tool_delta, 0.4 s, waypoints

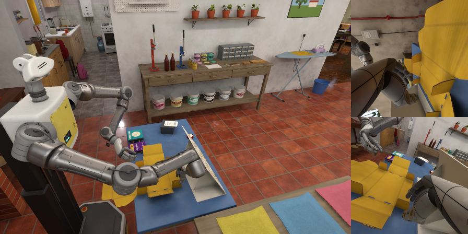R 23 907 752, -26 96 -2, -11 -1 99, 35, tips 14 25 134, 25 76 135, 7 76 135, -11 77 131. L -276 902 933, 84 53 12, -14 0 99, 35, tips 14 -26 134, 25 -76 135, 7 -76 135, -11 -76 131. Base. Camera 1821, 0 54 84, 100 0 0

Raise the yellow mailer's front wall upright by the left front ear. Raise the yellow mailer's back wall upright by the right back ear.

R496501538501500498501t500500500i500501500m500501500r500500501 L530500523501500500499t500500500m500500500r500500500 B500500500
